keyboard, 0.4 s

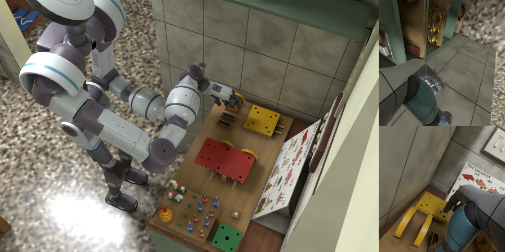R 141 1645 1169, 31 95 -4, 85 -30 -43, 60, tips 21 3 153, 21 112 155, 8 54 93. L -95 1874 1320, -16 34 93, -70 -70 14, 56, tips 22 -19 153, 30 -96 155, 6 -96 154. Base. Camera 2585, -3 84 54, 100 3 0

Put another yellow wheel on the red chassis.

R> d7 f7 w21 i2 q1 j1
